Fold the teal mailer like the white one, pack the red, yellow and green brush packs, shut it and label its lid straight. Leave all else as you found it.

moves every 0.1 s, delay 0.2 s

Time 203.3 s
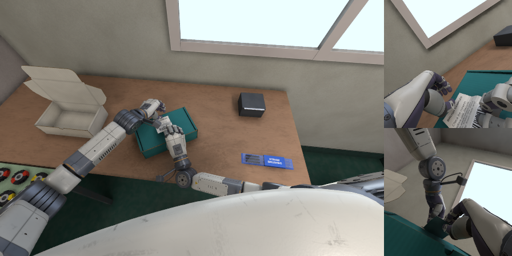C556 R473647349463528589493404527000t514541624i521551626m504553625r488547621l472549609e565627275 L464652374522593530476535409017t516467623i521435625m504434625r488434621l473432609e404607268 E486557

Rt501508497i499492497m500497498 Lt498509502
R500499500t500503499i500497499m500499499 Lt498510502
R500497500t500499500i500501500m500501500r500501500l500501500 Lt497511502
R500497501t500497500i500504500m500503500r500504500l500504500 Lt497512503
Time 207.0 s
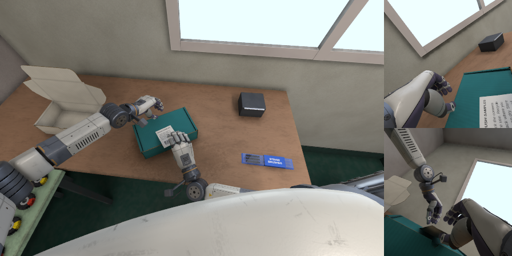C556 R480644335458534584488406532026t515519624i521560625m504560625r487560622l472563610e579626267 L461645371528593523455535417023t515473625i521435625m504434625r488434621l473432609e391589274 E486557

Ri500495500m500495500r500495500l500494500 L495498497500509500500
Ri500495500m500496500 L496498496500510500500
Rt501508499i500499499m500500499r500497500l501496499 L496498496500510500500
Rt501513499i500497498m500500499 L496499496500510500500
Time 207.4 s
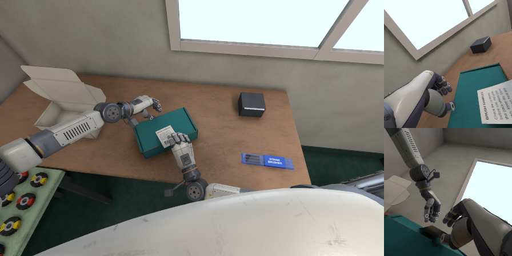C557 R479644335458534584488406532020t515519624i521554626m504553625r487553622l472555610e579626267 L459645369531593519444534424022t515472625i521435625m504434625r488434621l473432609e388583276 E486557

R499497503501501500500t501516497i500496497m500499498 L497499497500508499500
R496491508504501502500 L499499499500504500500
R492490515505502502500t501510498i499494499m500495499r500497500l500498500
R489495521503503501500t500506499 L501501501
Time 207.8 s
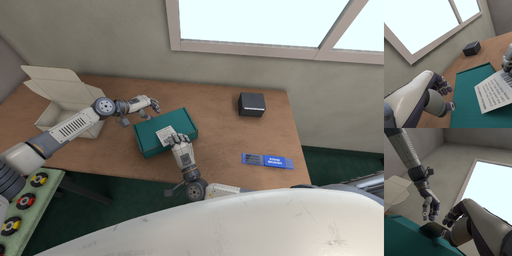C556 R479644336458533585489406532005t516531623i521550624m504552624r487550622l473551609e579626267 L457644368534593515435534432022t515472625i521435625m504434625r488434621l473432609e390587275 E486557

R487499525501504501500i500495499 L502502501
R486501526501504501500t500508498i500493498m500496500 L502502501
R489504520501503500500 L505503502
R495509509t501509498 L510504503
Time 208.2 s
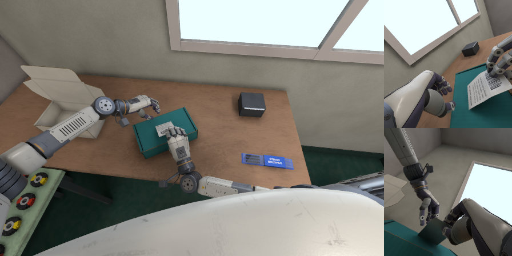C557 R475641344461528588492404527000t516535622i520547624m504548624r487547622l473549609e572627272 L458644368533593514434534433022t515472625i521435625m504434625r488434621l473432609e390588275 E486557

R500512501t501511497i499493497m501496499 L513505504
R501512498t501512497 L513506505
R500508499 L510505504
R500504500
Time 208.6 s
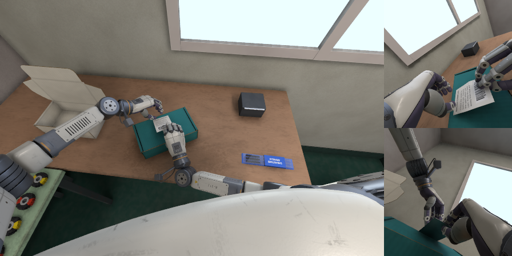C557 R472644349464527589493404527000t516535623i521546624m504547625r487547622l473549609e566627274 L461646369533593514434534433022t515472625i521435625m504434625r488434621l473432609e393589277 E486557

Ri499492497
hold
hold
hold
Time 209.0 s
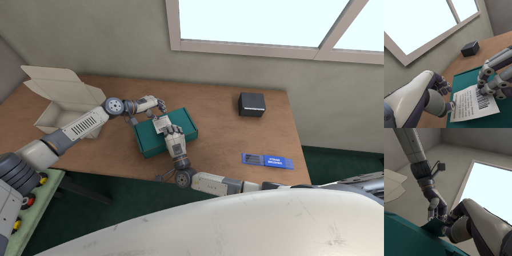C557 R473646349463527589493404527000t516536623i521546624m504547626r487547622l473549609e565627275 L464647370533593514434534433022t515472625i521435625m504434625r488434621l473432609e395590278 E486557

hold
R500500499
hold
hold
hold
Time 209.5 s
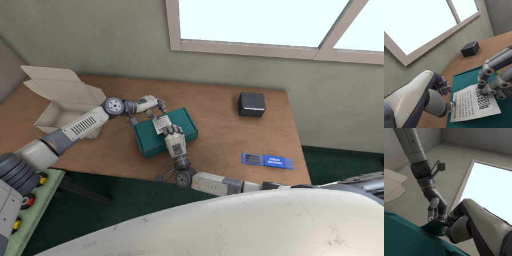C557 R473646349464528589493404527000t516535624i521545624m504547626r487547622l473549609e565627274 L464647370533593514434534433022t515472625i521435625m504434625r488434621l473432609e395589278 E486557

R501501498 L505503501
R502501497t501512496i499494498m500495498 L508507502
L508509502
L504509501
